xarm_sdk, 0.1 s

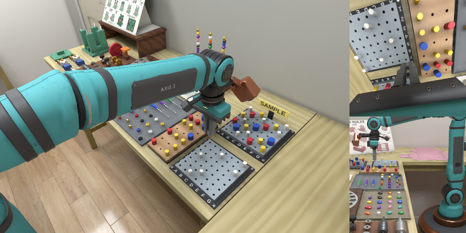R 613 79 55, 0 0 -100, -8 100 0, 10. Camera 232 -296 565, 42 64 -65, 80 -59 -6
arm.set_servo_cartesian([613.1, 79.5, 54.9, 179.8, -0.2, -175.3])
arm.set_gripper_position(74)

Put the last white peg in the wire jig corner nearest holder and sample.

arm.set_servo_cartesian([613.6, 73.2, 39.1, 180.0, -0.1, -175.3])
arm.set_gripper_position(0)
